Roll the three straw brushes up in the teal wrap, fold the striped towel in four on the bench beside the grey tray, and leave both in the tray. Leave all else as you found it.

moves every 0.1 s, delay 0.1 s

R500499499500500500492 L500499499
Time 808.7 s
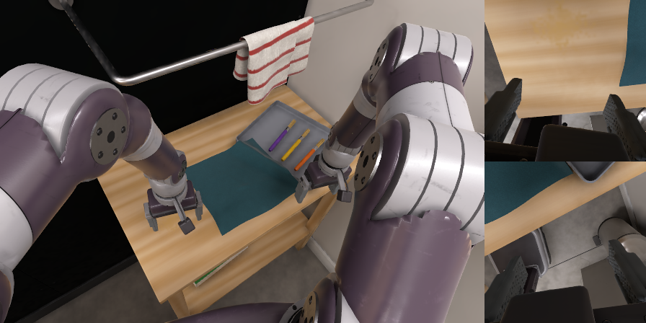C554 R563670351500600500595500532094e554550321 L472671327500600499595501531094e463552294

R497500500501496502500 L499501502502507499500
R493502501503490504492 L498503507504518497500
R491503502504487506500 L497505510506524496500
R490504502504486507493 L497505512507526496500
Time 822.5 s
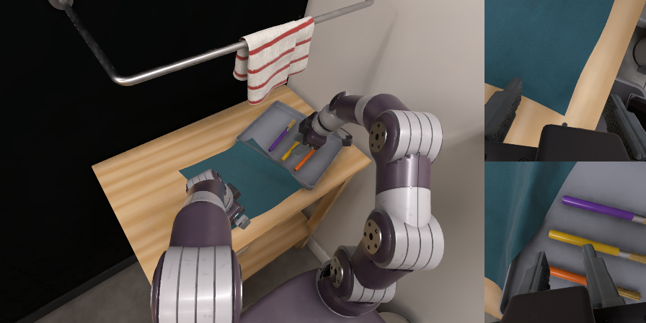C554 R556678399469593520518485597040e573587329 L507680339526593527572500431094e494585268

hold
L494503506
L489508514
L485511518500499500500
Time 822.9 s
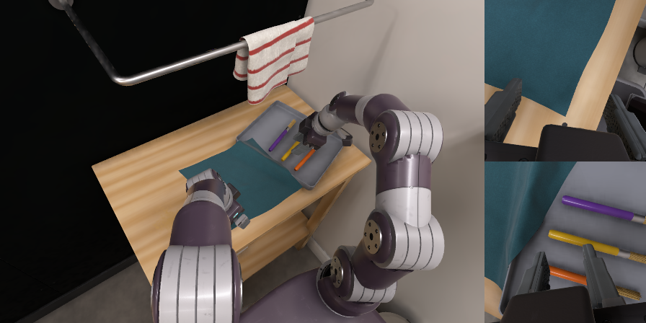C554 R556677399469593520518485597040e573587329 L504682342526593527572500431094e493587271

L484511520
L484510520
L485510519
L484511519
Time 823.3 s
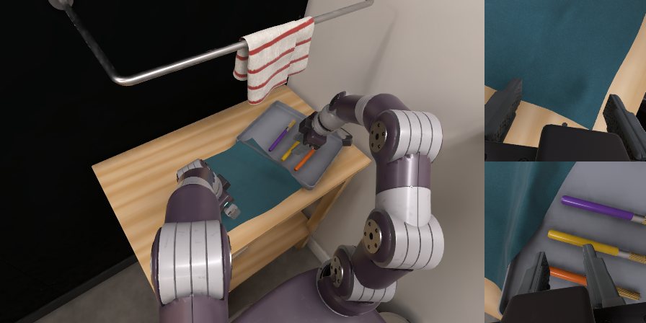C554 R556678399469593520518485597040e573587329 L498687352526593526572499431094e490593281

L484511519
L485510519501500500500
L487508516
L492505509
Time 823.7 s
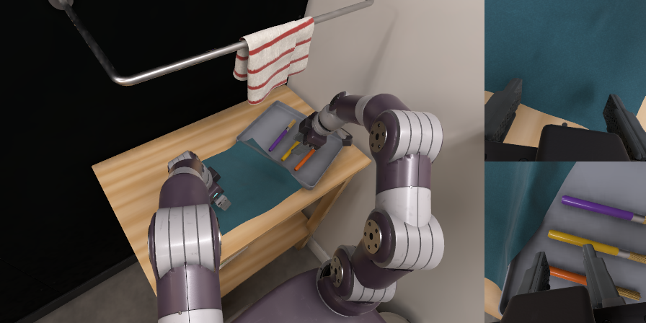C554 R556678399469593520518485597040e573587328 L492691359526593527572499431094e487599288

hold
hold
hold
hold
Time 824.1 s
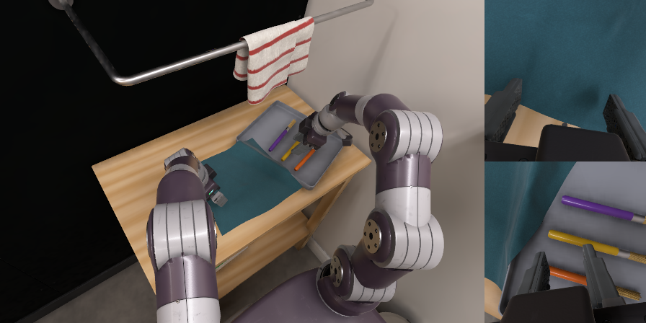C554 R556677399469593520518485597040e573587328 L491692361526593527572500431094e487600289

L500501499
L500504499
L500505499
L500505499
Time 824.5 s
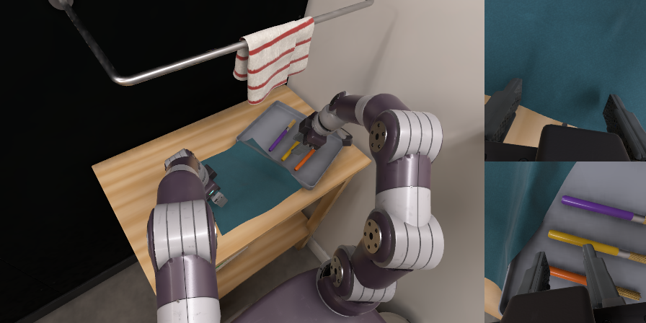C554 R556678399469593520518485597040e573587329 L491693361526593527572500431094e487600289

L500505499
L500505499
L499504499
L499504499
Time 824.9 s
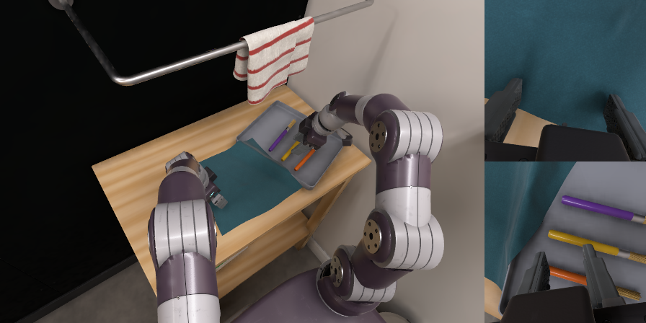C554 R556678399469593520518485597040e573587329 L491696361526593527573500431094e486602290

L500504499
L500499499
hold
hold
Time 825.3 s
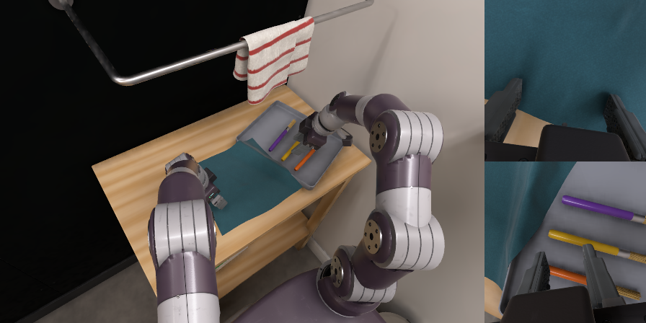C554 R556678399469593520518485597040e573587329 L491697361526593527573500431094e486602291

L500499498
hold
hold
R497501505502491501500 L495501490500501500500
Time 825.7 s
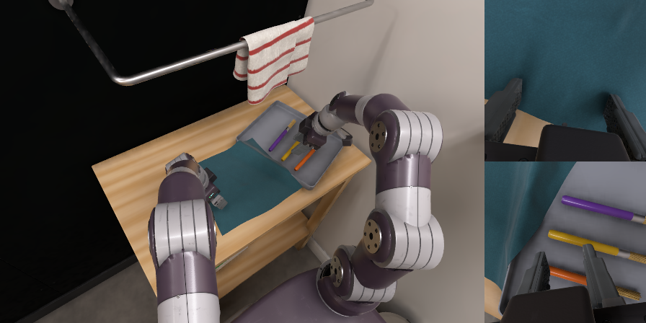C554 R556678399469593520518485597040e573587329 L491697361526593527573500431094e486602290

R494502511504482501500 L489503480
R493503514504479501500 L485503473500501500500
R493503514505479502500 L484503469500502501500
R494504514506479501500 L483503467
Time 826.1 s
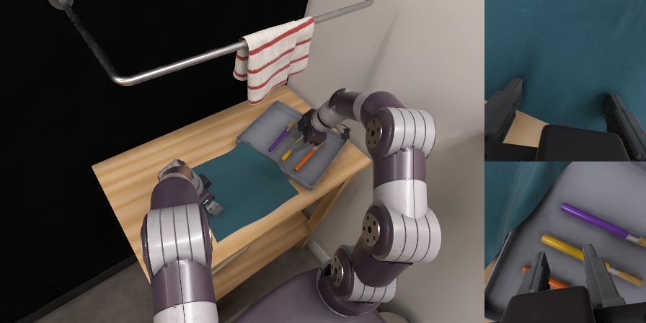C554 R554679404463592516494480598040e574592336 L486697353527592527572500430094e484599284

R494504514507479500500 L483503467499502501500
R495503514508480499500 L483503468
R496503514509480497497 L483503467
R497503513510481495500 L483503466
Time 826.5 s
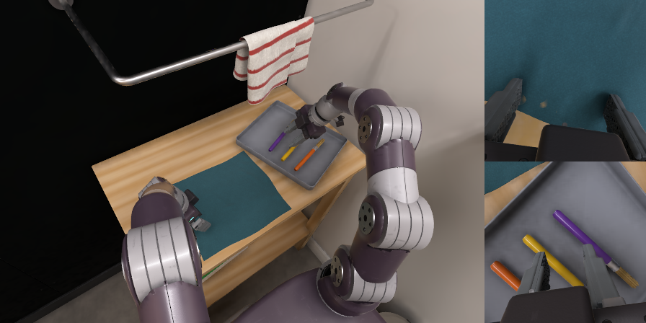C554 R552681411460590513464471588039e574597343 L479697340527593526570500429094e480595277

R498503512511482494500 L483503467
R499503512511482492500 L482503467500499501500
R499503513510482491497 L483503467
R499503512510483491500 L483503468500499501500
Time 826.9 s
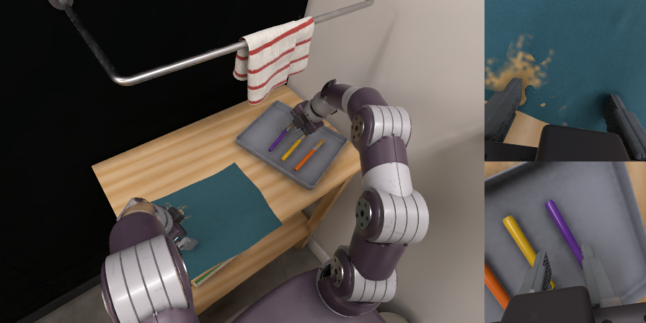C554 R551683417465592516437465569034e572600346 L471697327527592527571500430094e478593269

R500503511509484492500 L483503469499499501500
R500502506506490495500 L484501469500498501500
R499499501502497498500e499502500 L485497472500498501495e497491487
L487486483499499502500
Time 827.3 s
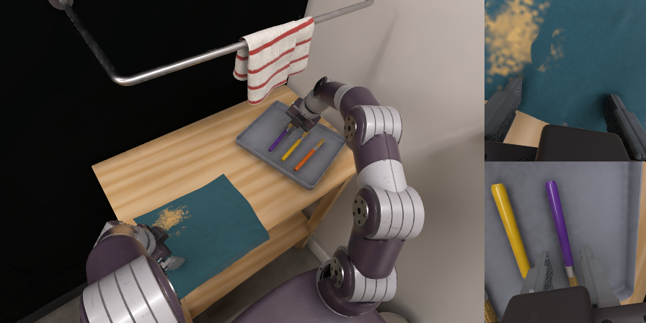C554 R551685421471594519422466552034e571602347 L463696314526592528573500432089e476590262

R500498499 L486476497497500503464
L476476511494500506500
L465481519491501509470
L463487520490502509500
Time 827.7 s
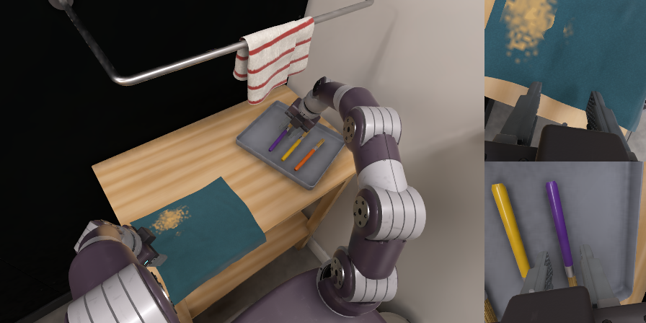C554 R551684421471594519422466553034e571602347 L453687317518596520573501432029e475587264

L470491516492502507500
L483495508496502504500
L495498501
hold
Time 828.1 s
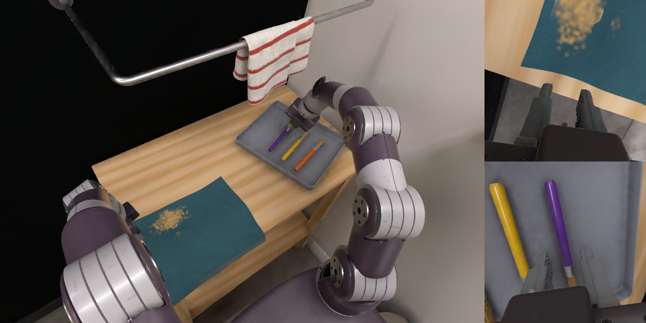C554 R551684421471594519422466553034e571602347 L445685322512598513571500430030e472588269

hold
hold
hold
hold
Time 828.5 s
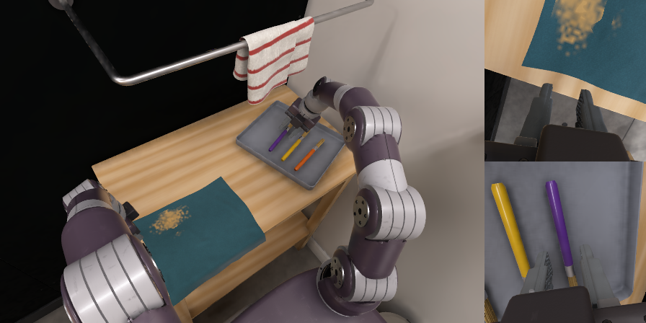C554 R551684421471594519422466553034e571602347 L445685322512598513571500430030e472588269

L501499500
hold
hold
hold
